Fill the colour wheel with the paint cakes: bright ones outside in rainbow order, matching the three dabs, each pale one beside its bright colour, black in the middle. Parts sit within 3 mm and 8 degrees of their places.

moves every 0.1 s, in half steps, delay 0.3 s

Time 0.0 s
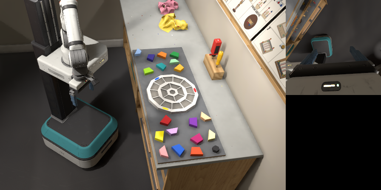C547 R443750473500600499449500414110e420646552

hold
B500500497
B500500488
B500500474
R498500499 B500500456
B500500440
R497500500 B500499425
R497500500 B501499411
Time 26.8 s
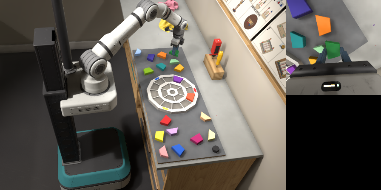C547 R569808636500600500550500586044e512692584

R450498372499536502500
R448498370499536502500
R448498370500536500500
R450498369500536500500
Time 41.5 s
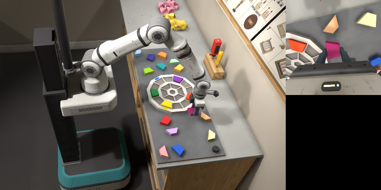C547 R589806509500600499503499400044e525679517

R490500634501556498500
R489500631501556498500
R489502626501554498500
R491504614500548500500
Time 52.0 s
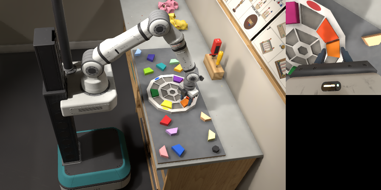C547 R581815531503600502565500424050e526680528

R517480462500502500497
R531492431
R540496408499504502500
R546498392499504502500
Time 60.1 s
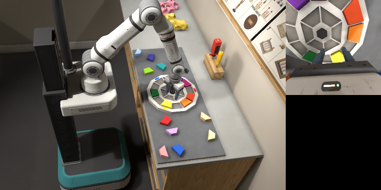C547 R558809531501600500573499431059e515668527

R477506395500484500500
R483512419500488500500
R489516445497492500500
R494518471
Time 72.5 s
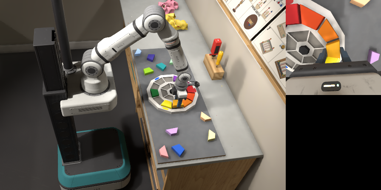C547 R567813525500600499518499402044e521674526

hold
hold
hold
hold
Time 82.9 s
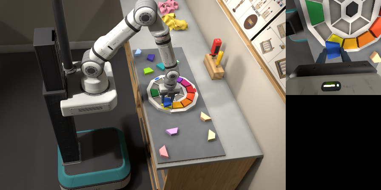C547 R550806528500600498600500504044e510663530

R482504633503576500500
R486506620503568500500
R490510594500552500500
R493512566500536500500
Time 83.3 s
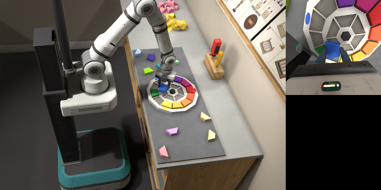C547 R547806553501600498590498457044e508664543

R497512534502520501500
R498508514503510500500
R500504503
hold
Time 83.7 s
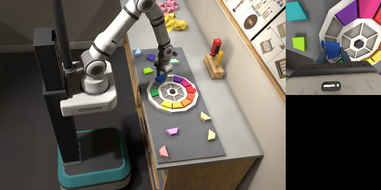C547 R545809574500600498566498425044e507667556

R500500500
hold
hold
R500514500
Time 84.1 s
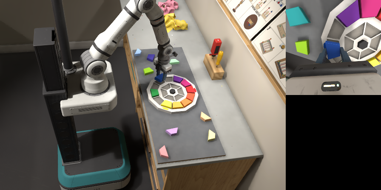C547 R544810575500600499565499424044e507668557

R500528500
R501534498
R500528500500502500510
R498518499500502500506
R500510500
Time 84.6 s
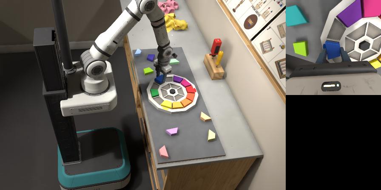C547 R545814575500600499565499424044e510671558

hold
hold
hold
hold
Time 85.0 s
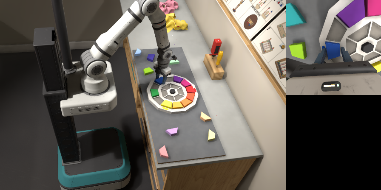C547 R545817575500600499564499423050e512673559

hold
R498484499
R497468503500498500500
R494464522500494500500
R489472546500486500509
R481484579500478500500
R475492605500470500500
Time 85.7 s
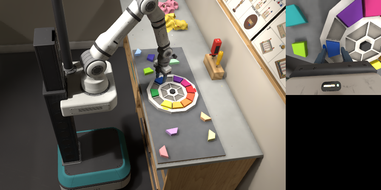C547 R544812576500600499565499424050e508669558

R470498623500464500500
R469500630500462500500
R465502631500460500500
R465502631502462501500
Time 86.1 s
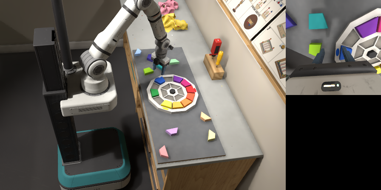C547 R540810596501600499579499438059e503670568

R468504626502464501500
R473508614502466501500
R479512588500474500500
R487516560502482501500
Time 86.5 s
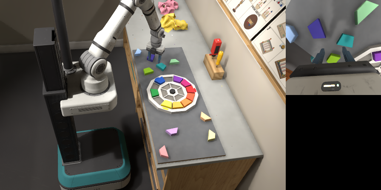C547 R533810622501600499592499461059e497676582

R494514532502490501500
R497512513
hold
hold
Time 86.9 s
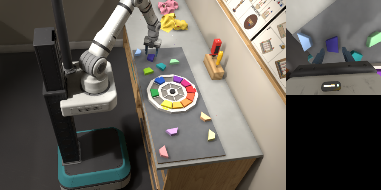C547 R530813636500600499597500475059e495681590

R500500500
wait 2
R500512500
R500524500
R500530500
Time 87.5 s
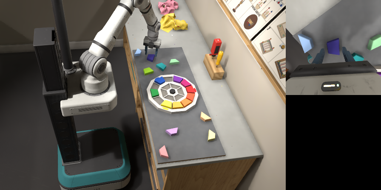C547 R529814636500600499597500475059e495682591

R500522500500500500460
R500512500500500500460
R500506500500500500460
R500502500500500500460
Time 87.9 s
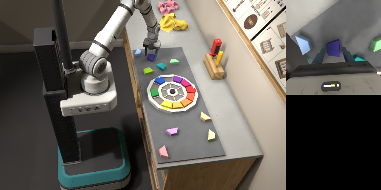C547 R529818636500600499597500475059e496685592

R500500500500500500490
R500500500500500500490
R500500500501500498490
hold
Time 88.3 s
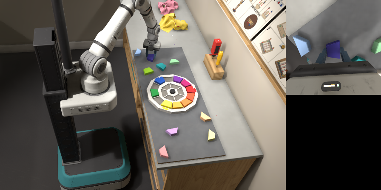C547 R530819636500600499597500475044e497686593

R500500500500500500500
hold
hold
R500482500
R503464497500498500500
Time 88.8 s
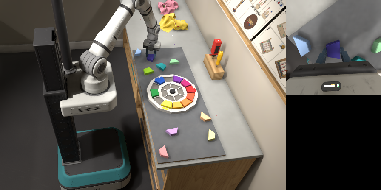C547 R530819636500600499597500475044e497686593

R507448485500484500500
R516446466500466500500
R529456443500440500500
R540472423500420500500
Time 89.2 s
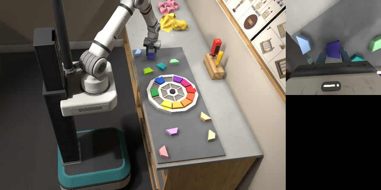C547 R530814635500600499598500479044e495682590

R547488409499406502500
R549494404499400502500
R548498402499396502500
R550498403500396500500
